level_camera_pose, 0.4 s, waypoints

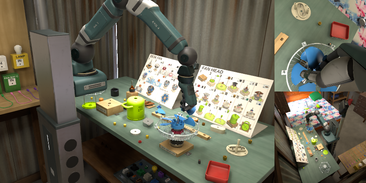R 189 427 986, -32 80 51, 42 60 -68, 0, tips 42 34 123, 20 42 116, 5 40 64. Base. Camera 615, 0 33 94, 100 0 0
R547607497468580551542560432000t500500500i500500500m500500500 B500500500

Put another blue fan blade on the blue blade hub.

R545613484482580557525560424000t497502500i500499500m500499500
